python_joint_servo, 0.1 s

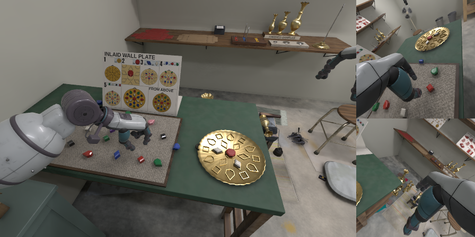R joints 55 91 -21 102 -95 63 -167, 643 -613 1140, 0 0 -100, 100 0 0, 119, tips 21 -13 152, 30 130 154, 6 130 155. L joints 69 48 -49 118 72 -67 -10, 624 98 937, 3 -3 -100, -42 91 -4, 17, tips 21 -32 153, 23 -84 155, 9 -54 93. Torso joints 467. Base. Camera 206 -9 1434, 74 -8 -67, -11 -99 0
right.servo_j([0.967, 1.593, -0.366, 1.786, -1.654, 1.104, -2.909])
right.gripper.move(0.119)
right.move_thumb(0.021, -0.013, 0.152)
right.move_index(0.030, 0.130, 0.154)
right.move_middle(0.006, 0.130, 0.155)
left.servo_j([1.200, 0.845, -0.848, 2.058, 1.258, -1.175, -0.181])
left.gripper.move(0.017)
left.move_thumb(0.021, -0.032, 0.153)
left.move_index(0.023, -0.084, 0.155)
left.move_middle(0.009, -0.054, 0.093)
torso.move(0.467)
base.move(0.000, 0.000, 0.000)

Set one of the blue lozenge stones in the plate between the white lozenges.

right.servo_j([0.969, 1.590, -0.363, 1.786, -1.657, 1.111, -2.909])
left.servo_j([1.172, 0.933, -0.813, 2.020, 1.386, -1.147, -0.347])
left.move_index(0.023, -0.084, 0.154)
left.move_middle(0.009, -0.054, 0.092)
